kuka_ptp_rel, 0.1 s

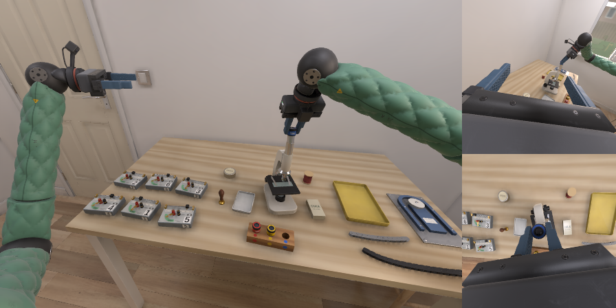R joints 88 32 -67 112 -104 99 57, 748 -18 326, 37 12 -92, 31 -95 0, 27. L joints 32 49 21 110 -69 76 -26, 672 497 467, 54 -84 -7, -84 -54 -2, 110. Torso joints 552. Camera 149 27 575, 83 22 -52, 26 -97 0

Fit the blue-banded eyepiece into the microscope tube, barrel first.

R: PTP_REL {A1 -0.32, A2 0.43, A3 0.00, A4 0.96, A5 -1.40, A6 -0.92, A7 0.33}
R: GRIP(0.2)
